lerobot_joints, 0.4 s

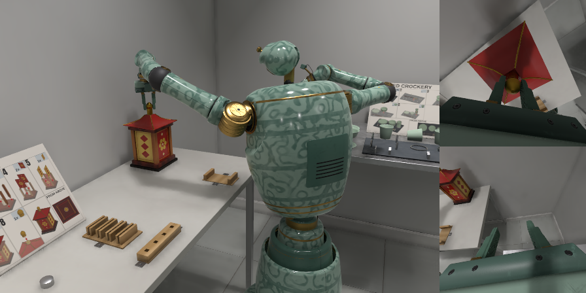R joints 96 87 -65 123 -88 58 -26, 509 -289 275, 59 57 -57, 70 -71 1, 58. L joints -38 136 53 60 -102 117 -39, 597 424 281, 2 0 -100, -15 -99 0, 30. Torso joints 216. Base. Camera -990 809 649, 86 -40 -33, -43 -90 -2
{"right_j1.pos": 95.7, "right_j2.pos": 87.4, "right_j3.pos": -65.0, "right_j4.pos": 123.4, "right_j5.pos": -88.5, "right_j6.pos": 58.0, "right_j7.pos": -25.6, "right_grip.pos": 53, "left_j1.pos": -38.4, "left_j2.pos": 136.2, "left_j3.pos": 52.8, "left_j4.pos": 59.5, "left_j5.pos": -102.0, "left_j6.pos": 116.7, "left_j7.pos": -39.4, "left_grip.pos": 28, "t1.pos": 215.6, "forward.pos": 0.0, "left.pos": 0.0, "turn_left.pos": 0.0}

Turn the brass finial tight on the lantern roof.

{"right_j1.pos": 95.7, "right_j2.pos": 87.4, "right_j3.pos": -65.0, "right_j4.pos": 123.4, "right_j5.pos": -88.5, "right_j6.pos": 58.0, "right_j7.pos": -25.6, "right_grip.pos": 53, "left_j1.pos": -37.4, "left_j2.pos": 136.9, "left_j3.pos": 50.4, "left_j4.pos": 59.6, "left_j5.pos": -100.0, "left_j6.pos": 115.5, "left_j7.pos": -87.4, "left_grip.pos": 24, "t1.pos": 215.7, "forward.pos": 0.0, "left.pos": 0.0, "turn_left.pos": 0.0}
